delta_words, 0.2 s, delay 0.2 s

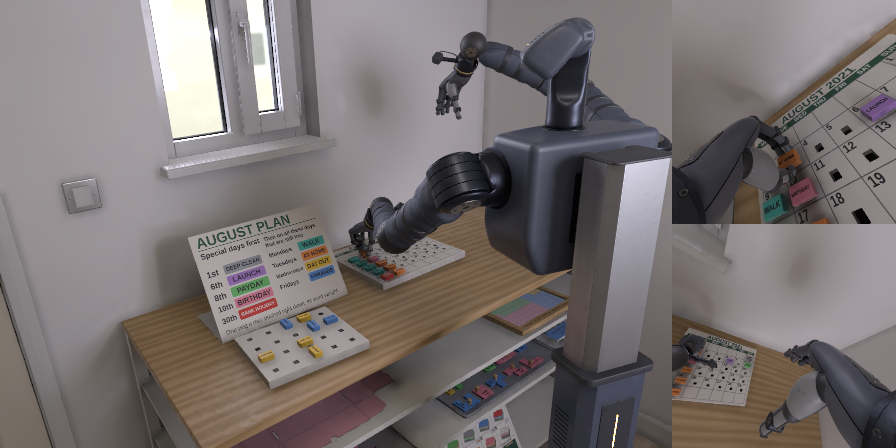R 334 229 1572, 0 100 0, -29 0 96, 96, tips 15 -12 123, 21 106 124, 4 106 125, -13 107 122, -28 104 102. L 60 693 1627, -4 100 6, 57 7 -82, 17, tips 15 -30 124, 24 -62 125, 7 -63 125, -10 -43 56, -22 -42 51. Base. Camera 745, -2 34 94, 100 6 0

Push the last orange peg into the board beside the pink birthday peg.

R right 0 L down 2 close 15t502485496i499507498m499506498r499500501l501500501 B500500500
